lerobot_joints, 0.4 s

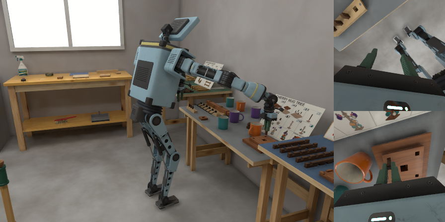R joints 77 68 -87 39 103 -66 -17, 396 -723 96, 0 0 -100, -26 -97 0, 11. L joints 88 25 -103 131 64 -86 49, 257 71 147, 0 0 -100, -86 -51 0, 66. Torso joints 476. Base. Camera -1017 -1675 706, 52 80 -29, 84 -55 0
{"right_j1.pos": 77.1, "right_j2.pos": 68.1, "right_j3.pos": -86.6, "right_j4.pos": 39.4, "right_j5.pos": 102.8, "right_j6.pos": -66.0, "right_j7.pos": -16.8, "right_grip.pos": 10, "left_j1.pos": 88.4, "left_j2.pos": 25.4, "left_j3.pos": -103.1, "left_j4.pos": 131.3, "left_j5.pos": 63.7, "left_j6.pos": -85.8, "left_j7.pos": 49.3, "left_grip.pos": 60, "t1.pos": 476.3, "forward.pos": 0.0, "left.pos": 0.0, "turn_left.pos": 0.0}

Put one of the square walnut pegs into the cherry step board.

{"right_j1.pos": 76.5, "right_j2.pos": 67.5, "right_j3.pos": -86.4, "right_j4.pos": 38.7, "right_j5.pos": 103.0, "right_j6.pos": -65.7, "right_j7.pos": -17.0, "right_grip.pos": 0, "left_j1.pos": 88.4, "left_j2.pos": 25.4, "left_j3.pos": -103.1, "left_j4.pos": 131.3, "left_j5.pos": 63.7, "left_j6.pos": -85.8, "left_j7.pos": 49.3, "left_grip.pos": 60, "t1.pos": 476.2, "forward.pos": 0.2, "left.pos": -0.2, "turn_left.pos": 0.0}
